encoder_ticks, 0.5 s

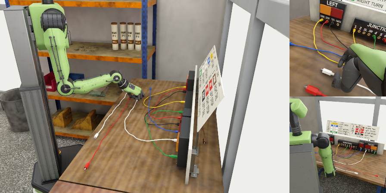R joints -3 5 104 -58 39, 499 -179 24, 19 30 -94, 87 -50 2, 7, tips 18 31 106, 18 63 108, 7 44 74, -10 40 66. Torso joints 773. Base. Camera 135 -1480 697, 28 86 -44, 95 -31 0
2012,2106,3230,1384,2490,7,18,31,106,18,63,108,7,44,74,-10,40,66,773,0,0,2048

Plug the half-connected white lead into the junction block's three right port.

2021,2090,3158,1439,2474,7,18,31,106,18,62,108,6,44,74,-10,40,66,773,0,0,2048
